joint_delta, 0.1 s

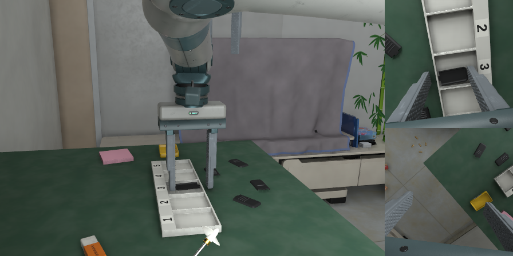R joints 108 5 -90 71 -74 97 -113, 643 53 272, 0 0 -100, 0 100 0, 128. L joints 101 59 -117 117 87 -72 14, 521 345 16, 0 1 -100, 68 74 0, 66. Torso joints 596. Camera 117 867 307, 59 -77 -25, -79 -61 1

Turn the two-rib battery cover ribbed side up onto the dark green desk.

L501513498511496498499499
